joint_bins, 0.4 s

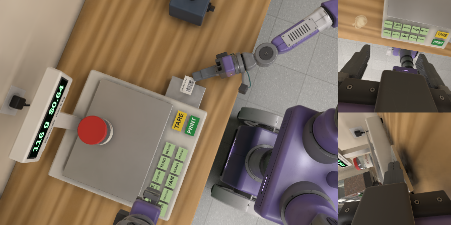R joints 82 72 64 132 -17 -17 4, 482 -161 45, 79 55 -27, -22 -15 -96, 0. L joints -8 25 -2 57 -19 99 4, 486 238 348, 0 0 -100, 0 -100 0, 94. Torso joints 243. Camera 488 79 991, 4 -10 -99, -94 -35 0

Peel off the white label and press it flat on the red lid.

119 109 155 133 145 126 142 0 128 128 128 128 128 128 128 255 128
